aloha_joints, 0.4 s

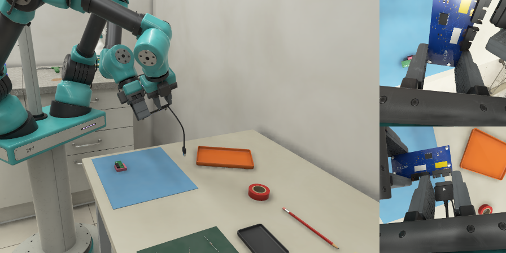R joints -20 42 80 9 62 49, 654 -16 235, -12 44 -89, 55 77 31, 26. L joints -30 37 122 -91 29 -20, 594 -39 182, 52 -3 -85, 65 -64 42, 39. Camera 1186 -780 523, -46 81 -37, 86 50 4
[-0.519, 0.642, 2.134, -1.594, 0.506, -0.354, 0.41, -0.358, 0.741, 1.392, 0.165, 1.087, 0.861, 0.27]

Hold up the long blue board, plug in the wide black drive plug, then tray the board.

[-0.519, 0.642, 2.134, -1.595, 0.506, -0.354, 0.31, -0.358, 0.742, 1.393, 0.165, 1.085, 0.862, 0.00]
